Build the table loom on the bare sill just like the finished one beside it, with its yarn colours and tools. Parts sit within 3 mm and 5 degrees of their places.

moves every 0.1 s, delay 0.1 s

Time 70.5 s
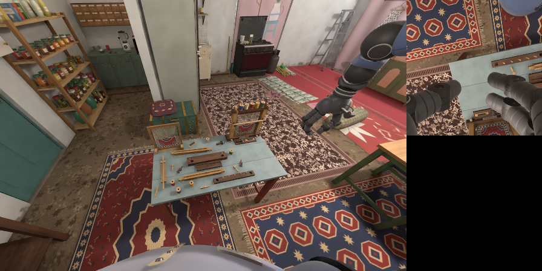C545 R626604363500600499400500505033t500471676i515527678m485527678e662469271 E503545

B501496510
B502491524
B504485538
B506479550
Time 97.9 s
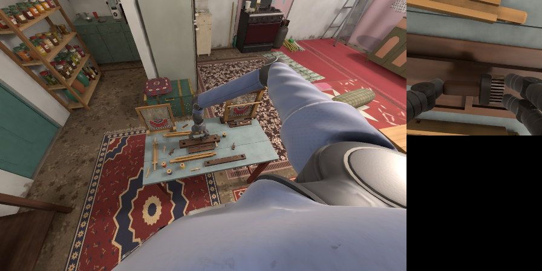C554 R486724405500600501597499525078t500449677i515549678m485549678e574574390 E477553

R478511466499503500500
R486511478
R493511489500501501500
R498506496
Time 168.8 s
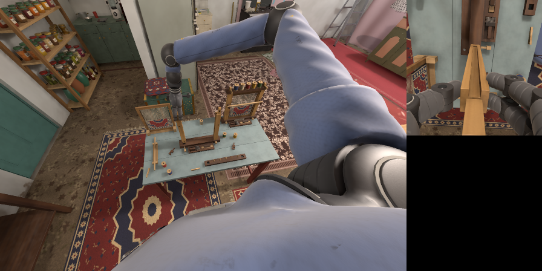C554 R456651401492600498521500402027t500475676i515524677m485524678e565533394 E477553

hold
hold
R499499498
R498501498
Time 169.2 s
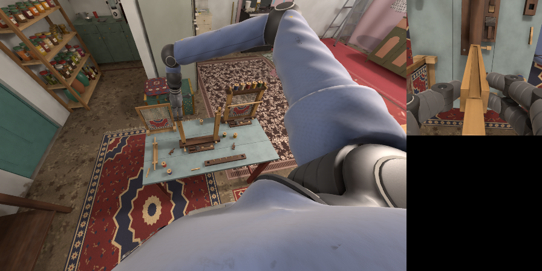C554 R456651402492600498521500402027t500475676i515524677m485524678e565533394 E477553

R498502498500499500500
R498502498
R498501498
R498501498501499500500
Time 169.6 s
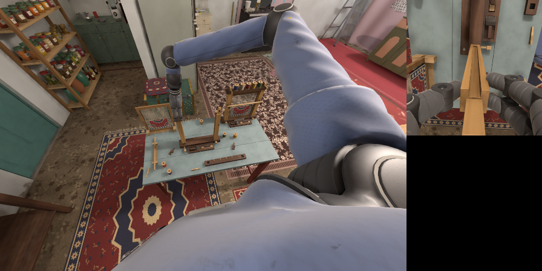C554 R455653401492600498522500402027t500475676i515524677m485524678e564534394 E477553

R498500498
R499500498
R499499499
hold
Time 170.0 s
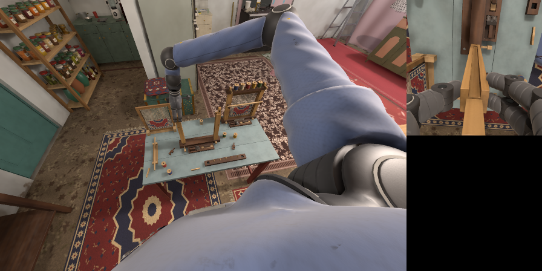C554 R455654401492600499523500403027t500475676i515524677m485524678e564534395 E477553

hold
hold
R499499498
R499501497
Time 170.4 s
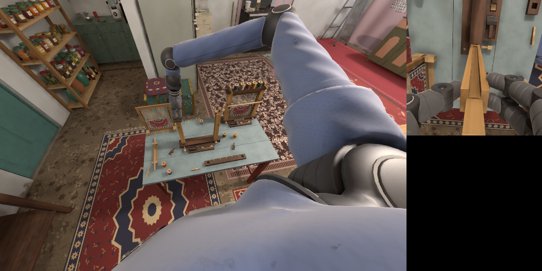C554 R455654401492600499522500403027t500475676i515524677m485524678e563534395 E477553

R500502496
R500503497
R500503498
R500504499
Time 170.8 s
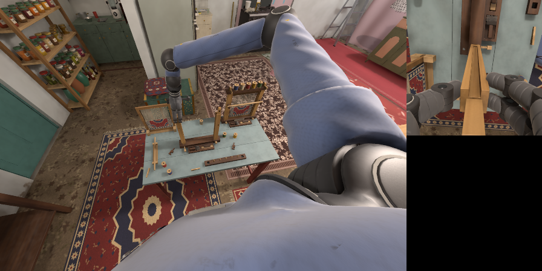C554 R455655401492600499522501403027t500475676i515524677m485524678e563535395 E477553

R501503499499500501500
R502503499
R503502500500500501500
R503502500500500502500
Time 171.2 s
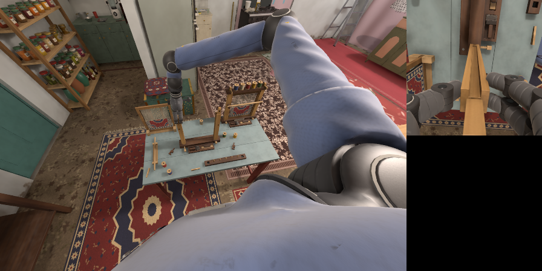C554 R456657401491600498522500403027t500475676i515524677m485524678e565537395 E477553

R503502499
R503502499500500501500
R502502499
R501503499
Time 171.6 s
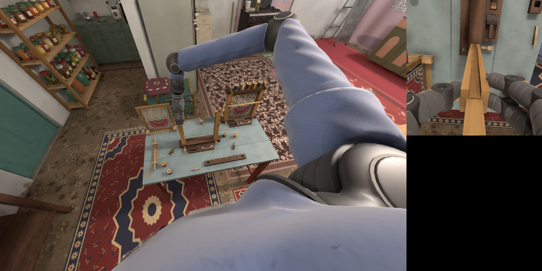C554 R457659401489599497522500403027t500475676i515524677m485524678e568539394 E477553

R500504499
R499504499
R499503499
R500503498
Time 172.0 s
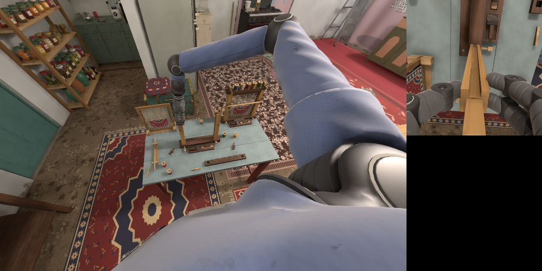C554 R457662402489599497522500403027t500475676i515524677m485524678e568541394 E477553

R500502498e499502500
Re498499500
hold
hold
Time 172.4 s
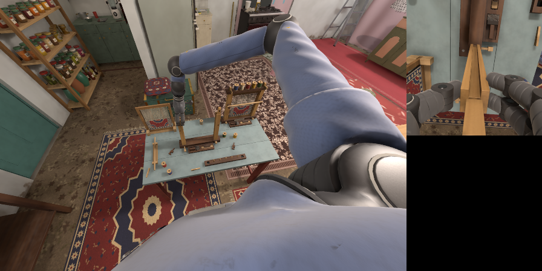C554 R457663402489599497522500403027t500475676i515524677m485524678e567541395 E477553

R500500499
R500498499
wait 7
Rt500510497i500492498m500492497
Rt500503499i500498499m500497499
Rt500499500i500501500m500501500
Rt500498500i500502500m500502500
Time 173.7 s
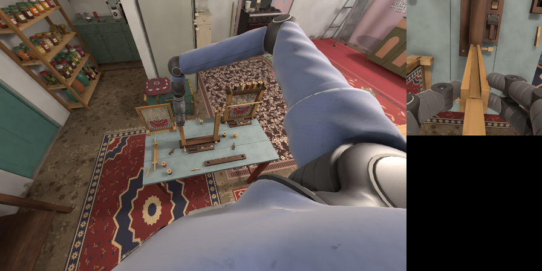C554 R457663402489599497522500403030t500473676i515526678m485525678e567541394 E477553

Rt500497500i500503500m500503500
Rt500495500i500504500m500505500
Rt500490500i500509500m500509500
Rt500492500
hold
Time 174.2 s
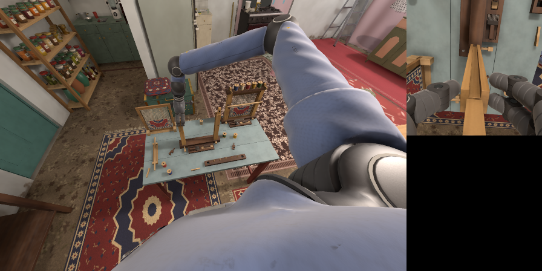C554 R457663402489599497522500403044t500466677i515532678m485532678e567541394 E477553

hold
Rm500501500
hold
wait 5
R499487498t500505500i500496500m500495500
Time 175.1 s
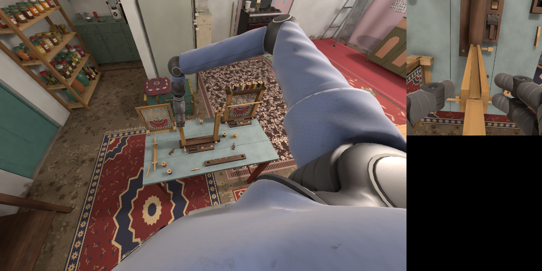C554 R457663402489599497522500403050t500463677i515536678m485535678e567541394 E477553

R499473498t500512500i500489500m500488500
R499457498t500512500i500489500
R500447495499501500500t500512500i500489500m500488500e509474497
R503455484499506501500t500505500i500496500m500495500e513479496
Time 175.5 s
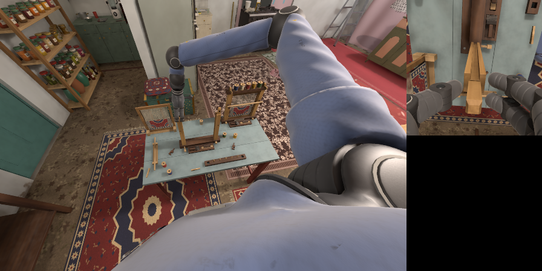C554 R458647401488599497522500402026t500476677i515525678m485524678e570532393 E477553

R504472471498513502500t500504500i500496500m500495500e517492496
R505506466497522503500t500502500i500496500e520516498
R504536466496529505500t500504499i500498499m500497499e521534499
R502556475495532506500t500501500i500498500m500499500
